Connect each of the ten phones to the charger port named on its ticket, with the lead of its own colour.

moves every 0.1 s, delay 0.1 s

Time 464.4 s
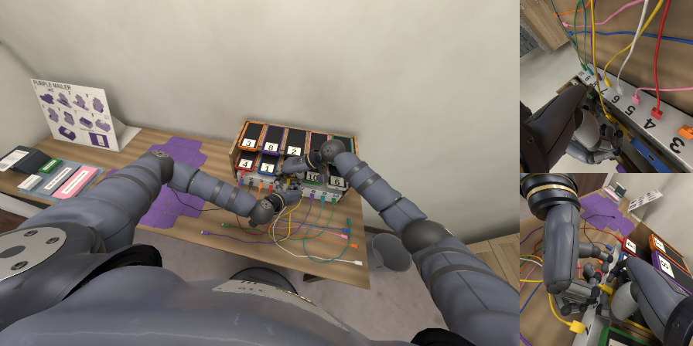C555 R531646341493600493403495525014t518527606i518567608m506544570r490542561l478539555e599600274 L531643338509526596412458520029t516483607i516422607m507457574r490460566l479461559e435591317 E514555

Rl500500502 L497498491
L495497488
R500498499 L495497487
R500495499l500501501 L496497487
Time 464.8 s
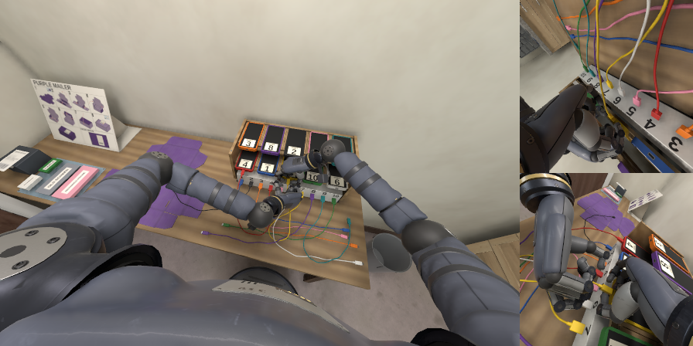C555 R531646341493600493403495525013t517527606i518567608m506543574r490540565l479538559e599600274 L530643335509526596412458520029t516483607i516422607m507457574r490460566l479461559e434592316 E514555

R500492499 L497498491
R500491499
R503488497 L499500499
R508482495
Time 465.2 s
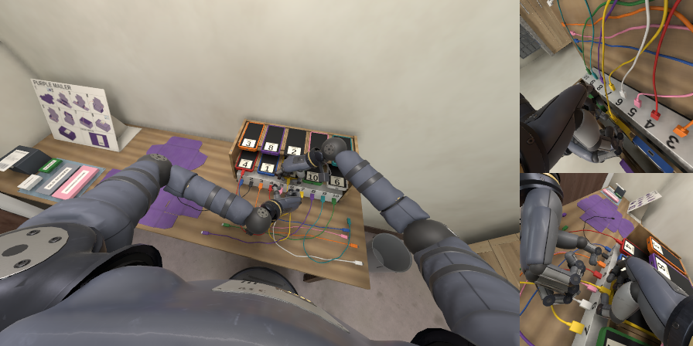C555 R531644341493600493403495525013t517527606i518567608m506543574r490540566l478539560e600599274 L529642331509526596412458520029t516483607i516422607m507457574r490460566l479461559e433593316 E514555

R511480494
R510483494
R507489496
R503495498
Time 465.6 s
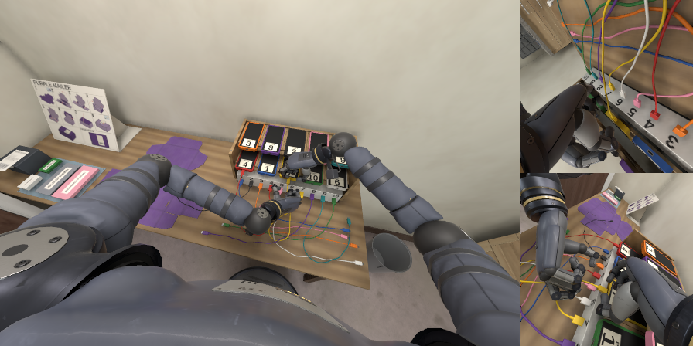C555 R535636338493600494403495525013t517527606i518567608m506543574r490540566l478539560e604597273 L529642331509526596412458520029t516483607i516422607m507457574r490460566l479461559e433593316 E514555

hold
hold
hold
hold
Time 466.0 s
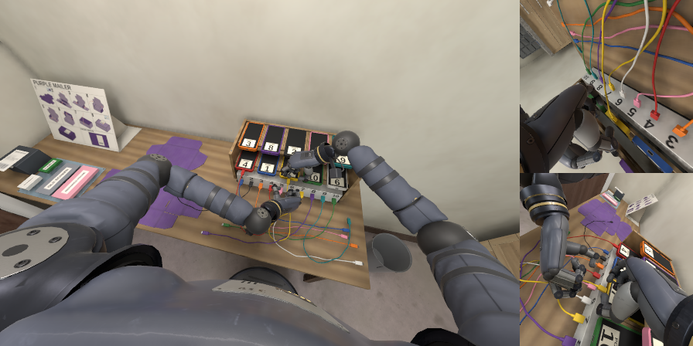C555 R536635338493600493403495525013t517527606i518567608m506543574r490540566l478539560e605597272 L529642331509526596412458520029t516483607i516422607m507457574r490460566l479461559e433593316 E514555

hold
R500499499
R500499498
hold
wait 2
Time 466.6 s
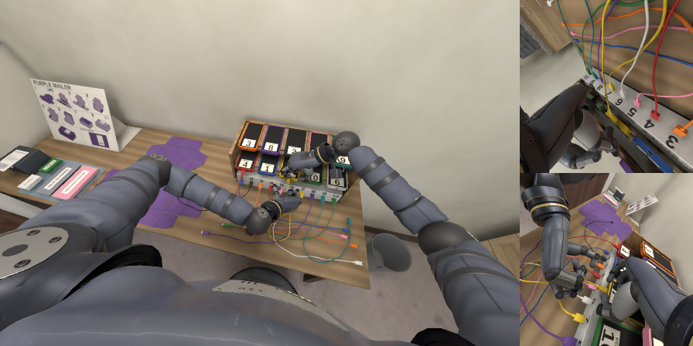C555 R536635337493600493403495525013t517527606i518567608m506543574r490540566l478539560e606597272 L529642331509526596412458520029t516483607i516422607m507457574r490460566l479461559e433593316 E514555

R504501494500503500500t500502500i500499500 L494496495t501493500i501507501
R508502487500507500500t501506498i501494498m500500498r500501499l501500498 L488491489t501488500i501512501
R514502478501511500500t500503499i500497499m500501500r500501500l501500500 L488483483t501489500i501512500
R518503471501515500500t501507498i501494498m500500498r500500498l500500498 L495475482t501493500i500505500e499494504
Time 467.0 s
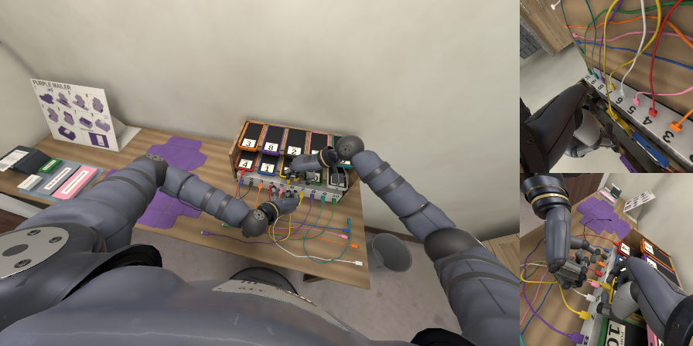C555 R538635334493600494405495531007t518531605i518563607m506543573r490540565l479539559e608597268 L526639328509527596412458520016t517475607i517431608m507457574r490460566l479461559e431592315 E514555

R521504466501517500500t500498501i499502501m500500501r500500501l500500501 L512472488i501505500
R522505466501518500500 L526473495t500497500i500503500
R523506468501518500500 L527479498t500502498i501506497m500500499r500500499
R523507469500518500500 L519486499t500501500i500501500m499500500r500499500
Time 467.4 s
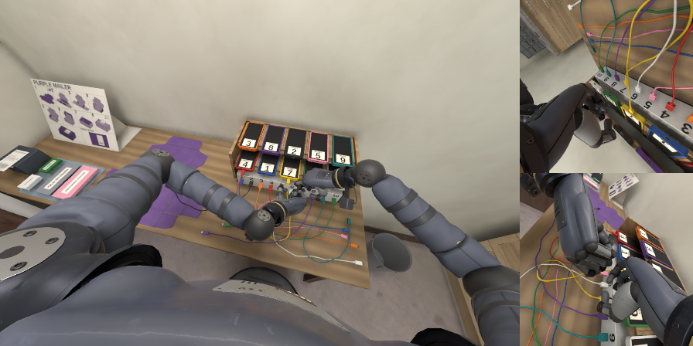C555 R547637321492600498416494554008t518530606i518564607m506543574r490540566l479539560e620598251 L532628324509526596412458520007t517469607i518437608m507457574r490460566l479461559e435590318 E514555

R522507469500518500500 L509493499t500498499i500504499r500500499
R521508470501518499500 Lt501489496i502509496m500500498r500500497l500500498
R522508471501518499500 Lt500498500i500501500m500499500r500501500l500500501
R523508472501518499500 Li499495502m500499501r500500501l500500501
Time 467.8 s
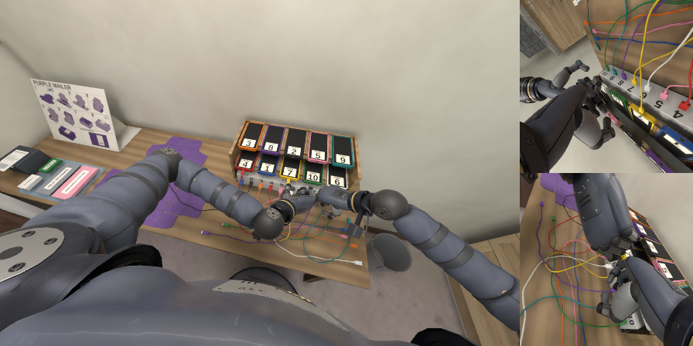C555 R556640309492600501431494572009t518530606i518565607m506544574r490540566l479539560e628595232 L535625324509526596412458520002t518467605i519443606m506457573r490460565l479461559e441590319 E514555

R524508472501518499500 Lr500500502
R523509471500518499500 Lt500502501m500500501
R523509471500518499500
R523508472500518499500
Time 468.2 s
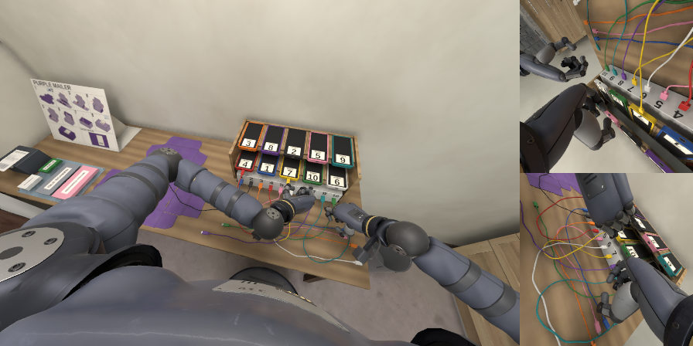C555 R567643296494600504455494589010t518530606i518565607m506544574r490540566l479539560e633587215 L535625324509526596412458520006t517468606i518438608m506456574r490460566l479461560e441590319 E514555

R523508472501519499500
R523510472501519499500
R522513471500518499500
R521516472500517499500
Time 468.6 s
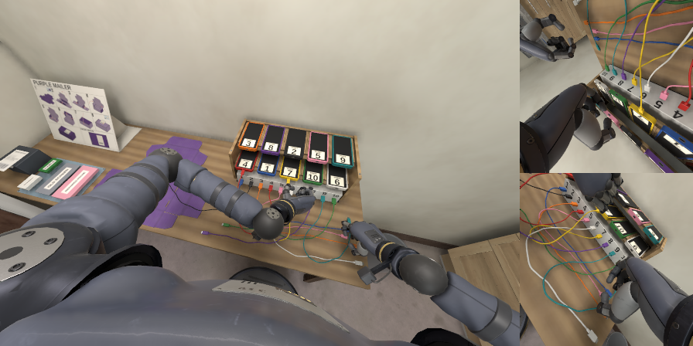C555 R577647284496600506481493598010t518530606i518565607m506544574r490540566l479539560e635577201 L535625324509526596412458520006t518468606i518438608m506456574r490460566l479461560e441590319 E514555

R519520475500516499500
R517523477500514499500e491501479
R515524479500512499500
R513523482500511499500
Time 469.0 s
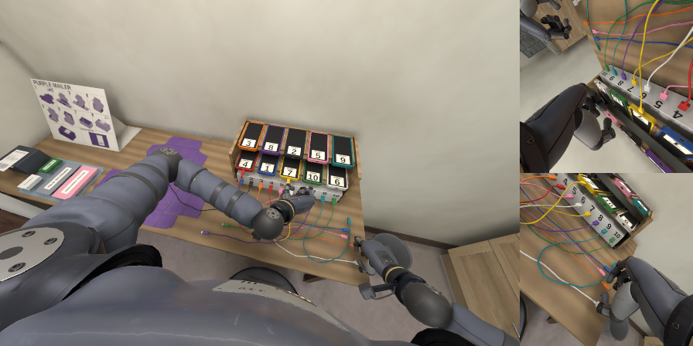C555 R584654275498600507500493600010t518530606i518565607m506544574r490540566l479539560e633574191 L535625324509526596412458520006t518468606i518438608m506456574r490460566l479461560e441590319 E514555

R511520485499509499500
R508515489500507499500
R504508494
hold
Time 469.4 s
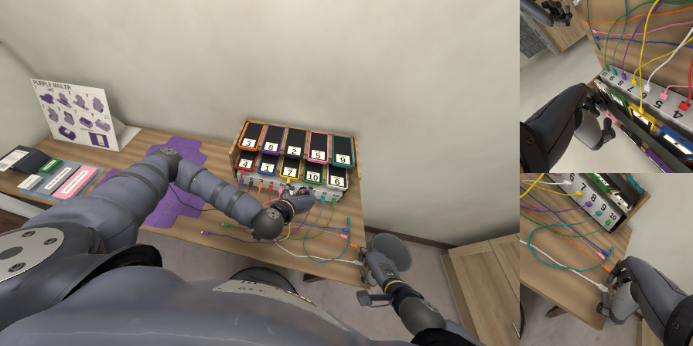C555 R589663269500600507514493599010t518530606i518565607m506544574r490540566l479539560e627577183 L535625324509526596412458520006t518468606i518438608m506456574r490460566l479461560e441590319 E514555

R500500500
hold
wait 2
R501503506
R502507511499500500500
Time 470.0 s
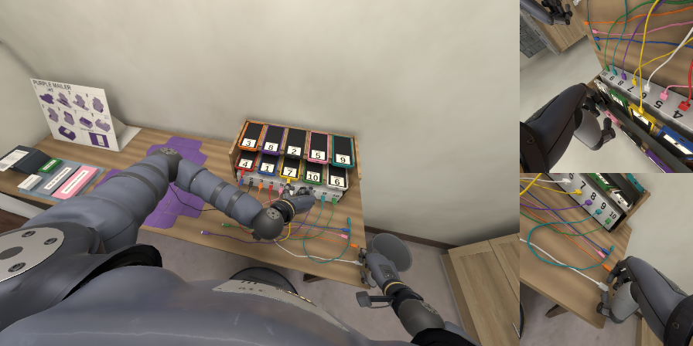C555 R590663268501600507514493599010t518530606i518565607m506544574r490540566l479539560e627578183 L535625324509526596412458520006t518468606i518438608m506456574r490460566l479461560e441590319 E514555

R502512512
R502514509 L500500501
R501513505500501500500
R500510501
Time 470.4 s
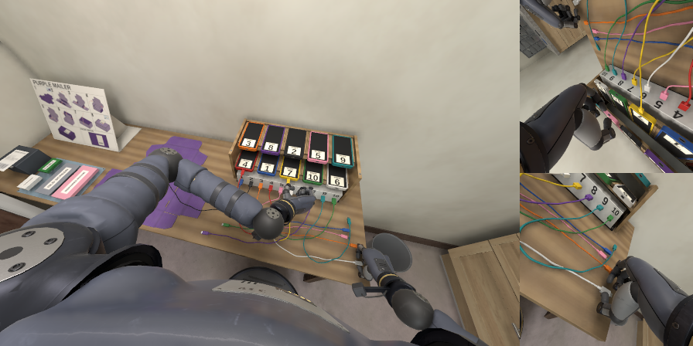C555 R590669272501600506514494599010t518530606i518565607m506544574r490540566l479539560e625583185 L535625324509526596412458520006t518468606i518438608m506456574r490460566l479461560e441590319 E514555

R500508500
R500506500
R500504500
hold
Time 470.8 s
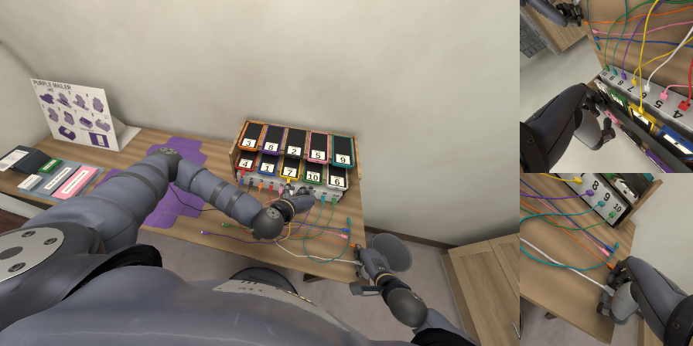C555 R590671273501600507515493599009t517530606i518565607m506544574r490540566l479539560e623586185 L535625324509526596412458520006t518468606i518438608m506456574r490460566l479461560e441590319 E514555

Rt500499501
hold
Rt500503501i500496500
Rt500504501
Ri501495500
Ri501495500
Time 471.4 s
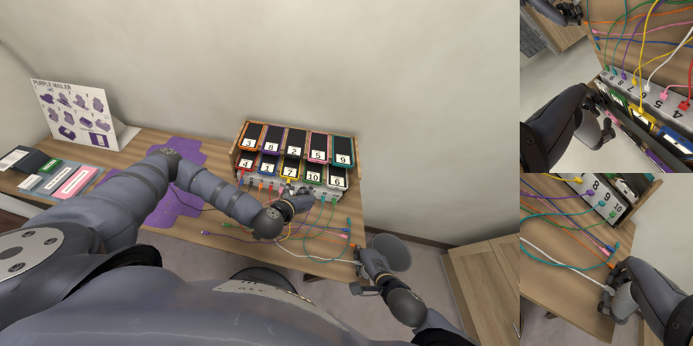C555 R590671273501600506515494599005t517533605i518562608m506544574r490540566l479539560e624586185 L535625324509526596412458520006t518468606i518438608m506456574r490460566l479461560e441590319 E514555

Rt501502501i501495500
Ri500495500
Rt501499500i500499499l500500499
Rt500501499i500498498m500500497r500500497l500500497
Rt501501499l501500497
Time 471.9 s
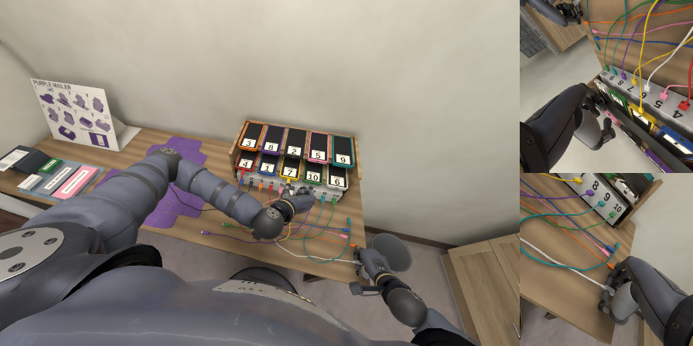C555 R591671273501600507515493599002t517534605i519558607m506544574r490540566l478539559e623586185 L535625324509526596412458520006t518468606i518438608m506456574r490460566l479461560e441590319 E514555

Rt501503500i501497499m500500497r500500497
Rm500500497r500500497l501501498
hold
Rt500502500i500496499m500500497r500500497l500500498
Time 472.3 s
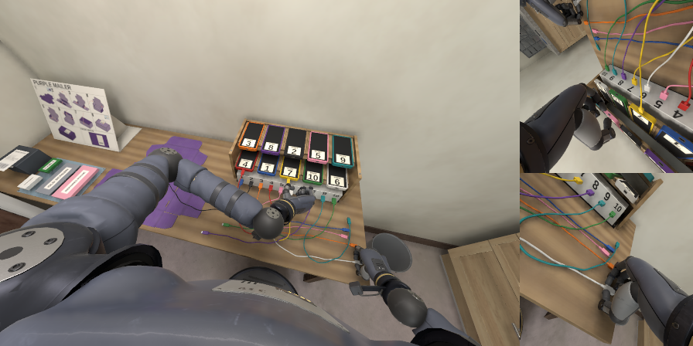C555 R591672273501600507515493599001t518534605i519558607m506544569r490540562l479540556e623586185 L535625324509526596412458520006t518468606i518438608m506456574r490460566l479461560e441590319 E514555

Rm500500497r500500497l500500498
hold
R501498500m500501498r500501498l500501498
R501494500
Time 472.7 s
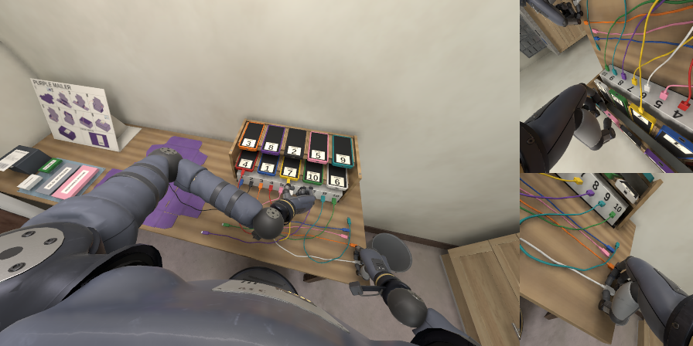C555 R590671273501600507515493599001t517534606i518558608m506544566r490540559l479540553e623586185 L535625324509526596412458520006t518468606i518438608m506456574r490460566l479461560e441590319 E514555

R500491500
R499490500m500500499r500502499
R500489500
R500490500
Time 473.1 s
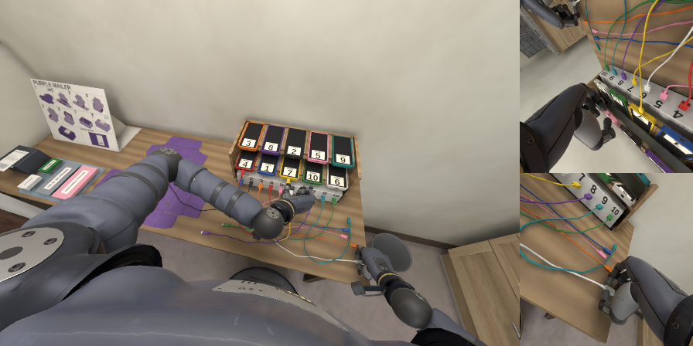C555 R590668273501600506515494599002t517534606i518557608m506545565r490542557l478541552e625584185 L535625324509526596412458520006t518468606i518438608m506456574r490460566l479461560e441590319 E514555

hold
hold
hold
R496499492500499501500t501508496i502492495m500500501r499499501l500500501
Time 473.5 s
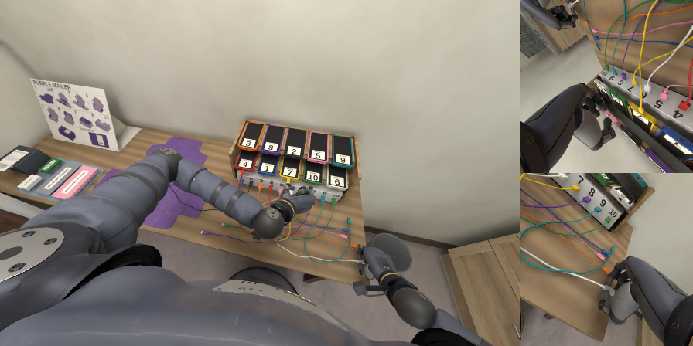C555 R590666273501600506515494599002t517534606i518557608m507545564r490543557l478541552e626582185 L535625324509526596412458520006t518468606i518438608m506456574r490460566l479461560e441590319 E514555

R491498484500497502500t502515492i503486491e501489493
R486498476500496503500t503520488i504481487l501500500e501485490
R483498472500496503500m500500499r500501499l500501499
R482497470500495503500t503521487i504480486m500500498r500501498l500501498
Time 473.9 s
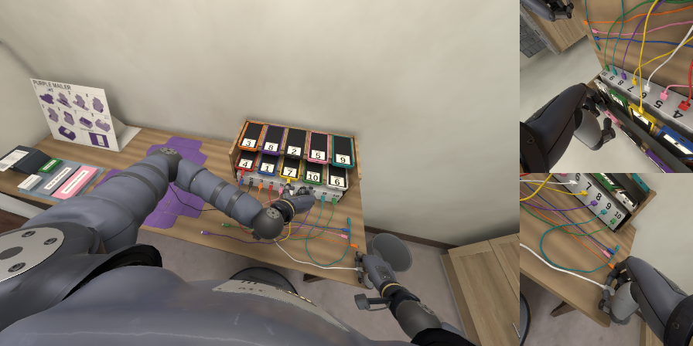C555 R587665267498600506512494599001t517535606i519557608m506545565r490542558l478541553e626578183 L535625324509526596412458520006t518468606i518438608m506456574r490460566l479461560e441590319 E514555

R481495472500493504500
R480491479499489504500
R480486487499485502500
R482482497500482501500
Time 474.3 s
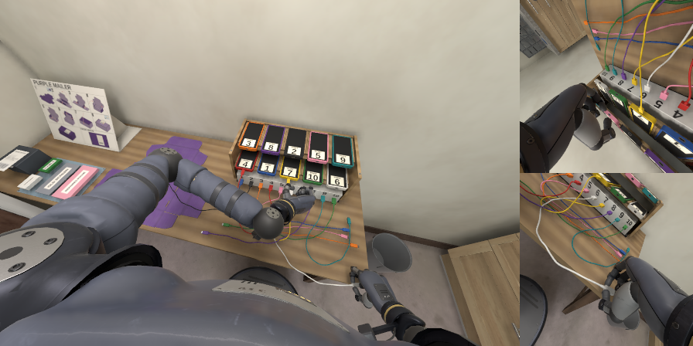C555 R578662255492600505499495600001t517535606i519557608m507544563r490543556l478542551e626571178 L535625324509526596412458520006t518468606i518438608m506456574r490460566l479461560e441590319 E514555

R484480504500481501500
R486480508499481500500
R487481510499482500500
R489482513500482500500
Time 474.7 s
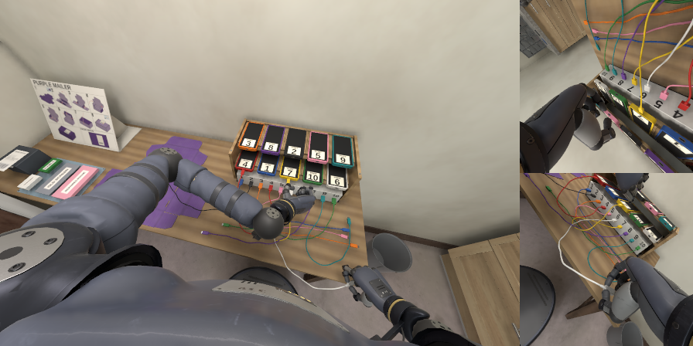C555 R571654256491600502472495596001t517535606i519557608m507544563r490543556l478542551e635563190 L535625324509526596412458520006t518468606i518438608m506456574r490460566l479461560e441590319 E514555

R492484516500482500500
R496486519500483500500
R499488521500485500500
R501490523500486501500
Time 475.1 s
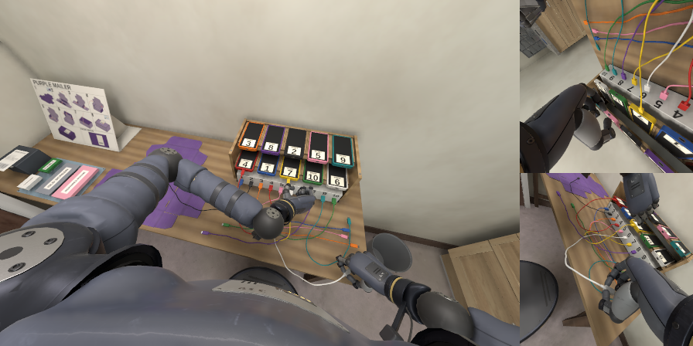C555 R569647263491600500448496586001t517535606i519557608m507544563r490543556l478542551e640558202 L535625324509526596412458520006t518468606i518438608m506456574r490460566l479461560e441590319 E514555

R502492526500487501500
R504492528500487500500
R505492531500485500500
R505490536500483500500
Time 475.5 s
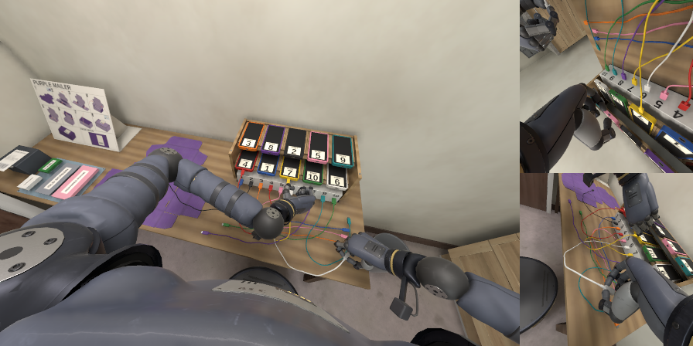C555 R570644274491600498433496574001t517535606i519557608m507544563r490543556l478542551e640562205 L535625324509526596412458520006t518468606i518438608m506456574r490460566l479461560e441590319 E514555

R505489539500481501500
R505489539500481501500
R505490540500481500500
R505491540500481500500
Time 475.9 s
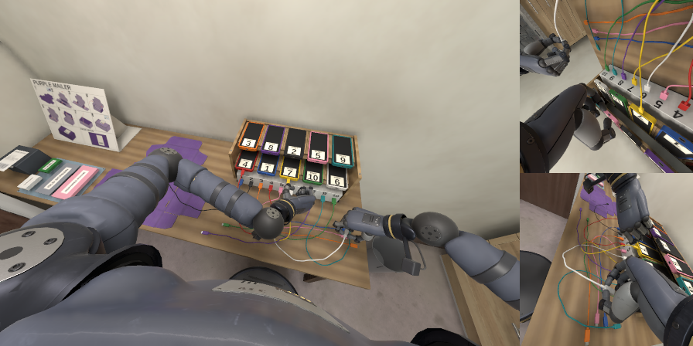C555 R572640288491599495417495556001t517535606i519557608m507544563r490543556l478542551e638576214 L535625324509526596412458520006t518468606i518438608m506456574r490460566l479461560e441590319 E514555

R504496541500482500500 L504501498
R504504542500484500500 L512503495
R503510540500486500500 L523505491e526506498
R503512536500490500500 L534508487e537509495
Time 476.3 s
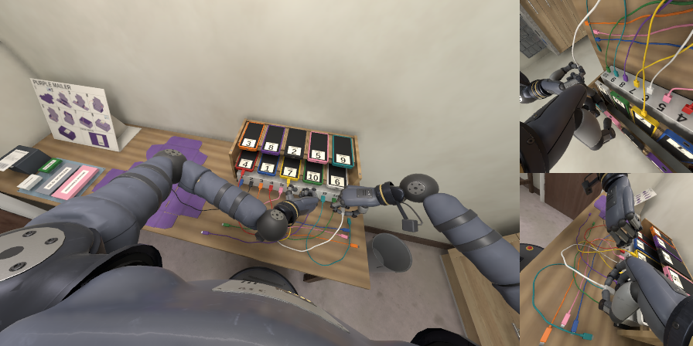C555 R574639306492599493406495533001t517535606i519557608m507544563r490543556l478542551e631590232 L537626323509526596412458520006t518468606i518438608m506456574r490460566l479461560e444591319 E514555

R504511530500494499500 L541509484e544512491
R505509524 L544510482e545513487
R505507520501499500500 L542511486e541510486
R504506517501500500500 L537513492
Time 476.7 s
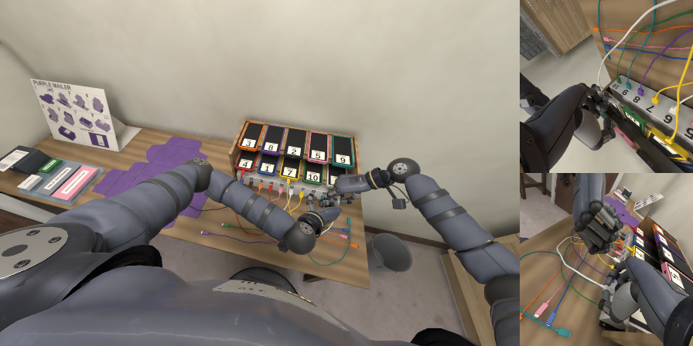C555 R575644320493599492403495523001t517535606i519557608m507544563r490543556l478542551e624595246 L556631316509526596412458520006t518468606i518438608m506456574r490460566l479461560e461596315 E514555

R502503512 L531515499
R501501506 L525515504
L519513506e509511488
L515511505e503516485
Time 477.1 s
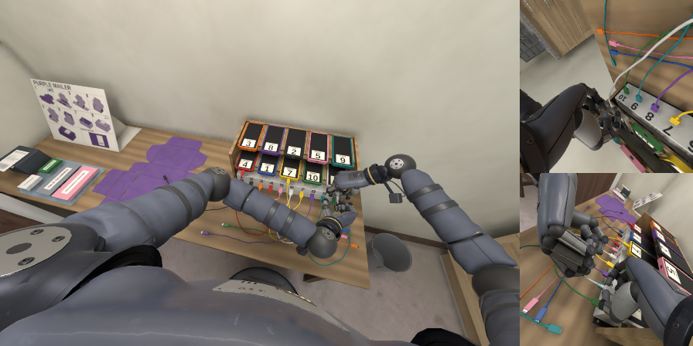C555 R576646324493599492403495522001t517535606i519557608m507544563r490543556l478542551e622596250 L567636316509526596412457519006t518468606i518438608m506456574r490460566l479461560e473599310 E514555

L509508504e501513488
L504503502
hold
hold
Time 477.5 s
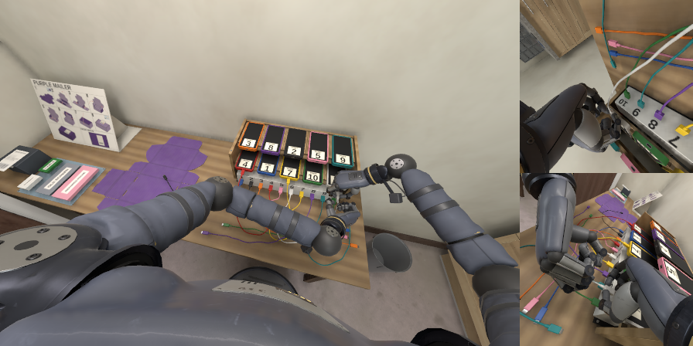C555 R576645325493600493403495523001t517535606i519557608m507544563r490543556l478542551e622596250 L572639318509526596412458520006t518468606i518438608m506456574r490460566l479461560e474603305 E514555

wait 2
R500500501
R501501504499501500500
R502501506
R502500506 L500500501
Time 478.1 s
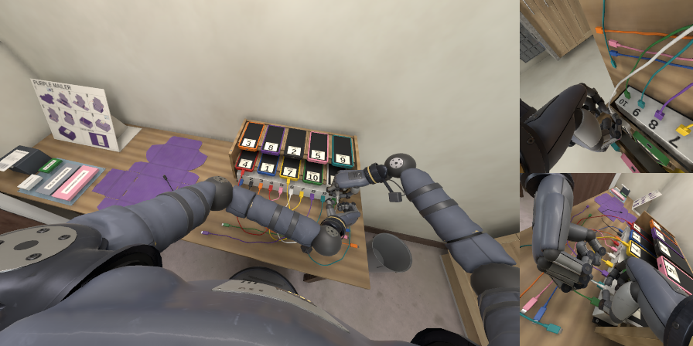C555 R577646326493599492403495523001t517535606i519557608m507544563r490543556l478542551e622596251 L572639318509526596412458520006t518468606i518438608m506456574r490460566l479461560e474603305 E514555

R501500504 L502500503e500502498
R500500504 L504501506e500504496
R500500503 L506502508e500505495
R500499503 L507504509e501505494
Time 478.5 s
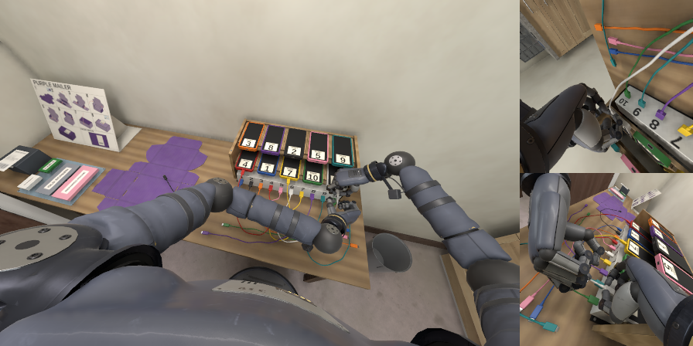C555 R577646327493599492403495523001t517535606i519557608m507544563r490543556l478542551e621596253 L573639319509526596412458520006t518468606i518438608m506456574r490460566l479461560e474604304 E514555

R501499503 L506504509e501505494
R501499503 L505504508e500505495
R501500503 L503504508e499505495
R501500504 L502503507e499505495
